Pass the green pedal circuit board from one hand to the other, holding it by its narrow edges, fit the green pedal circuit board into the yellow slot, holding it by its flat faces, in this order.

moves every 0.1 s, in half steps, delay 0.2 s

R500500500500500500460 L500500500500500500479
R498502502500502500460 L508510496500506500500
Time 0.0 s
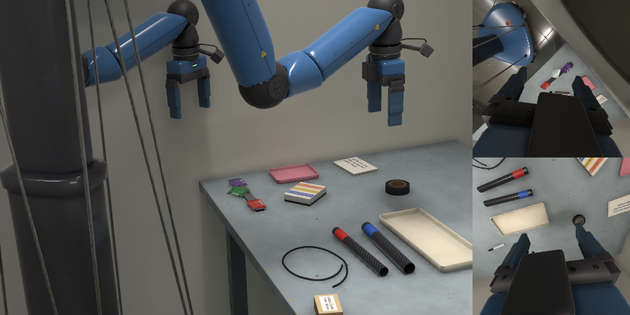C520 R575623646501600501478499597094e509589607 L468629699501600500564500577094e407589650

R494506506498504502460 L522524490502514500500
R492512508498506504500 L530534489502524498500
R492514510498508504460 L534538489502530498500
R490516512496510504461 L534538489502534498500
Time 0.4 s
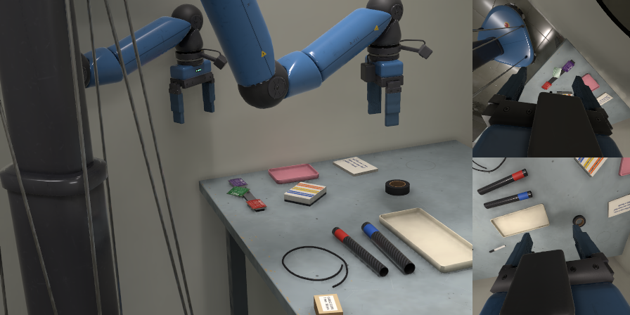C520 R574624647500600500480500598076e509589608 L471633698501600501569499572089e408589650

R488516514496510504500 L530536491504536496500
R486518516496512504500 L524532490504536496500
R484520516496512504500 L520530490502534498500
R484522516496512504500 L520528492502534498500
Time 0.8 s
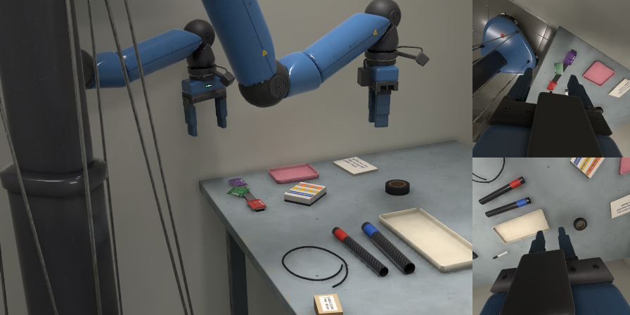C520 R572628650497600498487502599030e509589609 L478642695503600502586497551073e410588649

R486522518496514504500 L520526492504536498500
R486524518496514506500 L520524494504536498500
R486524518496512506500 L518524494502536498500
R486522518496512506500 L516524494502536496500
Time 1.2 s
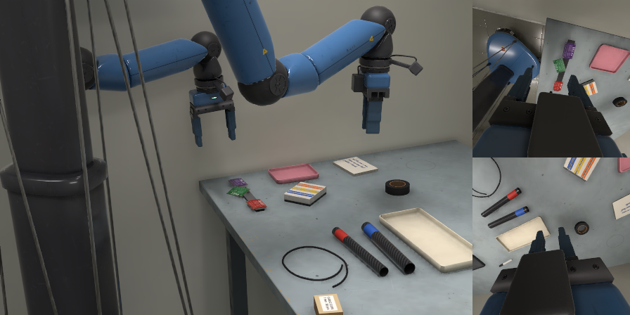C520 R568633654493600495498505600030e509589611 L482648694504600503596495526073e412587649

R484522518496514506500 L516524494502536496500
R484522516494514504500 L514524494504534498500
R484520516494512504500 L514522494504534498500
R486520516496512504500 L512522496502536498500
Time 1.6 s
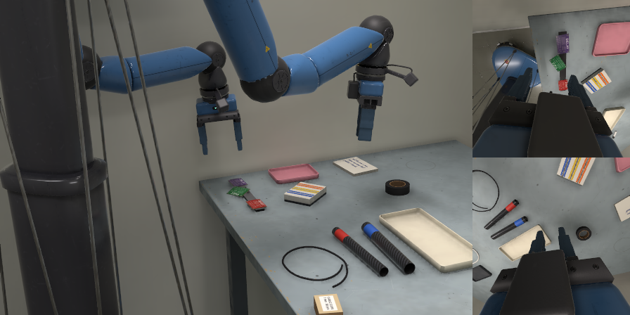C520 R565639658487599491509510599030e510588614 L487654692508600504600493495073e414586649

R488518514498512504500 L512522496502536498500
R490516512498510504500 L512522496504534498500
R490514512498508504500 L512524496504534498500
R490512510498508504500 L510524496502536498500
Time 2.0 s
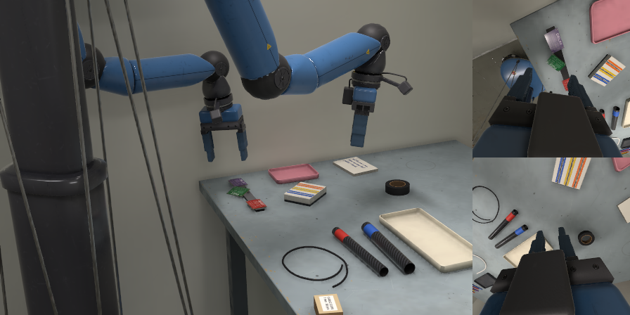C520 R562642661484598490516513598030e511587615 L489659691510599503595492471073e416586649

R492510508498508502500 L510524496502536498500
R494510508498506502500 L510524498502534498500
R494508506498504502500 L508526498502530498500
L506526498502522498500
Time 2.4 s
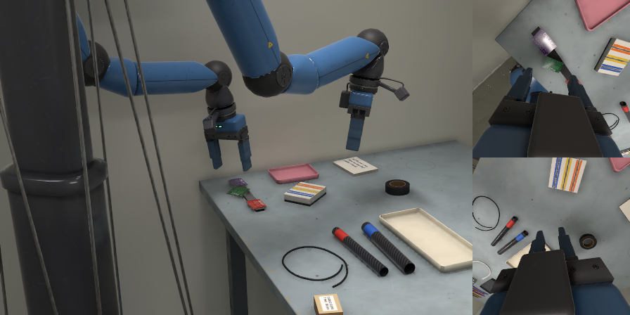C520 R560645663481598489522515596030e511586617 L492664691512599503584491446073e418585650

L506522498502516498500
R500500500 L504514500
L500506500
hold
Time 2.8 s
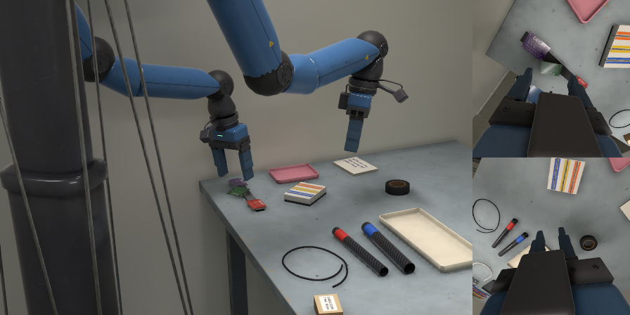C520 R560646664480597489523516596030e512586618 L493670690513599502574491433073e421583652

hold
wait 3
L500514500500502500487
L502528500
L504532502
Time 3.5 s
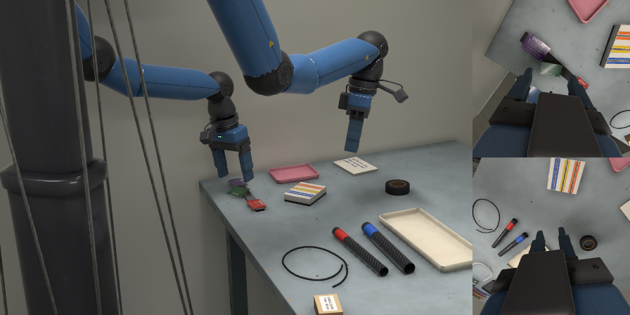C520 R560646664480597489523516596030e512586618 L493671691513599502574491433073e421583652

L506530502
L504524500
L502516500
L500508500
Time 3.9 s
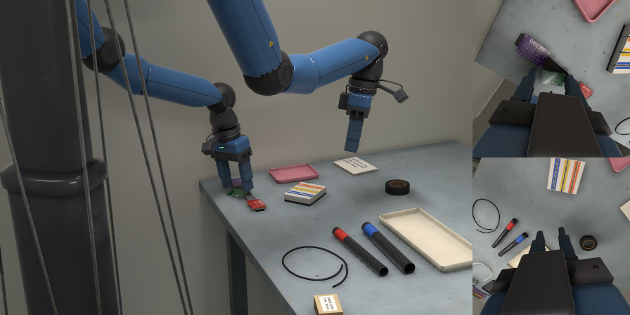C520 R560646664480597489523516596030e512586618 L494678691513599502574491433060e426579655

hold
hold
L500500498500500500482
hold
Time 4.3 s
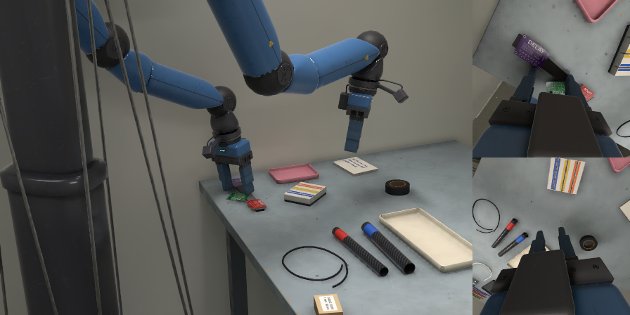C520 R560646664480597489523516596030e512586618 L494679691513599502574491433060e429577656

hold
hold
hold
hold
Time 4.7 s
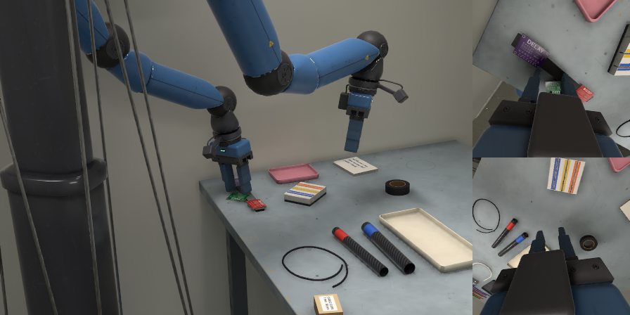C520 R560646664480597489523516596030e512586618 L494679691514599502574491433042e429577656

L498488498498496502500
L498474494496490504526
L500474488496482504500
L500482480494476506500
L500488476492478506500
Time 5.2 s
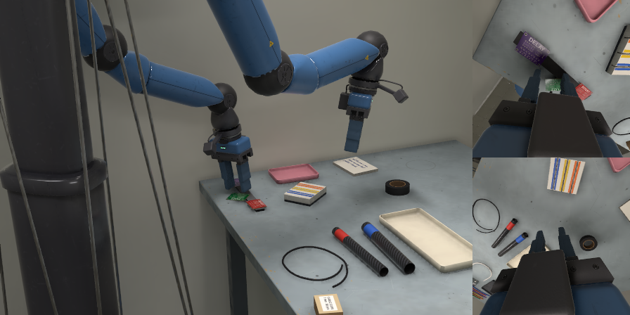C520 R560646664480597489523516596030e512586618 L494676690512599501576491436042e427579655

L500494476494482504500
hold
L500500496498498502500
hold
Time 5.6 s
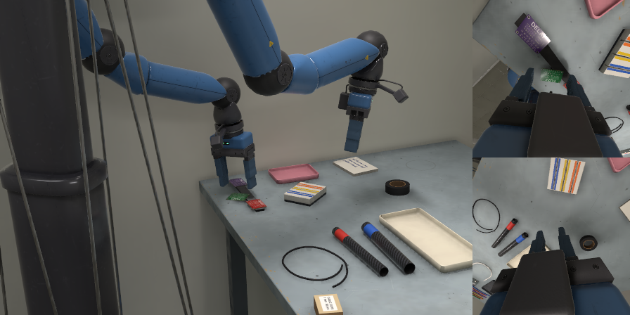C520 R560646664480597489523516596030e512586618 L494674685509600498586491449068e426580653

L498500500500500500500
hold
hold
hold
